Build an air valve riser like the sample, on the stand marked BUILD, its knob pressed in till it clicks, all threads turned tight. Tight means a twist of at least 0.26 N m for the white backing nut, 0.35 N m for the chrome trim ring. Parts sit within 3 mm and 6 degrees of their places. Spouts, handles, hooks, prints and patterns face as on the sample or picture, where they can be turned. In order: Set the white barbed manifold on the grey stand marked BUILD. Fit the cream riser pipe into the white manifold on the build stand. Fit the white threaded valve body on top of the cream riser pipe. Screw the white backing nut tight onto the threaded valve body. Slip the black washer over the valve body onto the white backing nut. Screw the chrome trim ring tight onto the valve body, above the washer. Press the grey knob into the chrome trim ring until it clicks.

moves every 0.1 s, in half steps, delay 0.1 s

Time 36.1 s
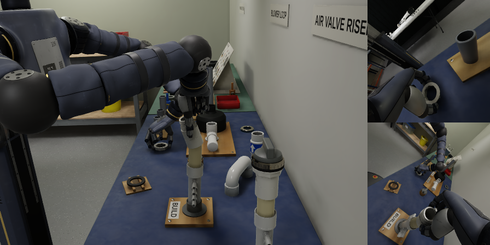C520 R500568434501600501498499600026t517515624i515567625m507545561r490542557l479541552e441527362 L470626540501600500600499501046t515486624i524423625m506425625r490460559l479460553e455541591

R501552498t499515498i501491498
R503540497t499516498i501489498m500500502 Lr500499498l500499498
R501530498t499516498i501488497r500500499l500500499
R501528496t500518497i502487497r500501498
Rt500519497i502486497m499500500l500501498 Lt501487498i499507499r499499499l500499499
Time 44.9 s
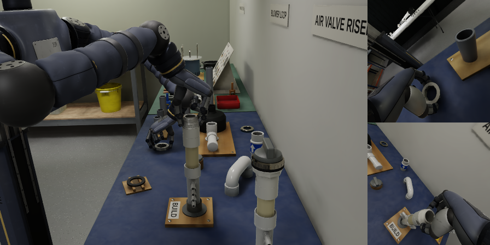C520 R501563433486599496595515528020t515520625i515567625m506545563r490542556l478542551e441522362 L471627540500600500600500501046t515486624i524424625m506425625r490457556l478458550e455541591

hold
hold
hold
R496502501504500493500
R494502500508500483500
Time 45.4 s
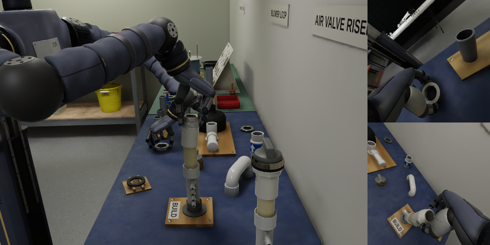C520 R501563433484599496594516529020t515520624i515567625m506545563r490542556l478542551e441522362 L471627540500600500600500501046t515486624i524423625m506425625r490457556l478458550e455541591

R494508500
R498514499503500495500
R502522499
R500528500
R499534498
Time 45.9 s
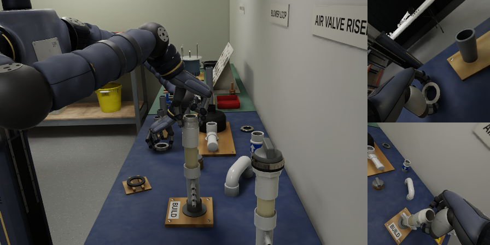C520 R501563434491600499595509529020t514521624i515567625m506545563r490542556l478542551e439524360 L471626540500600500600500501046t515486624i524424625m506425625r490457556l478458550e455541591

R497538497
R497544497
R499546498
R499544496
R497542497
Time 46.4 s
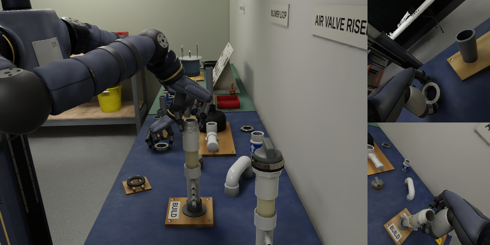C520 R501567434492600499595508529020t514520624i515566625m506545563r490542556l478542551e438526359 L471626540501600500600499501046t515486624i524424625m506425625r490457556l478458550e455541591

R497538497
hold
hold
R497524497t503523495i504480494r500501499 L504492499
R497518497t501508499i501493499r500501500 L504478499500498500500
R499510496t500499500i500501500r500499500 L506450492500488500500
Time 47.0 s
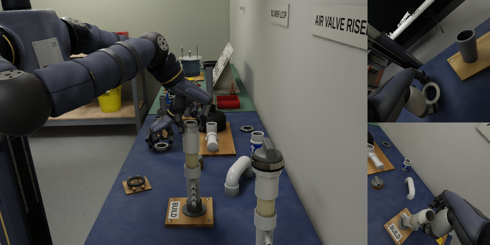C520 R501568434492600499595508529021t514520624i515566625m506545563r490542556l478542551e438526359 L471625540501600500600499501047t515486624i524423625m506425625r490457556l478458550e455540592

R499504496t500498500i499502500r500499500 L507422481500476500500
R497500497t500497500i500503500e499488498 L509408466501462502500
R498494499t500497500i500504500e502486501 L513406452501452502500
R500482500t501490500i500515501m500499505r500499502l500498504e502490501 L516412441500446500500
R502468499t501484500i500523501m500498507r500499506l500499503 L518418432500446500500
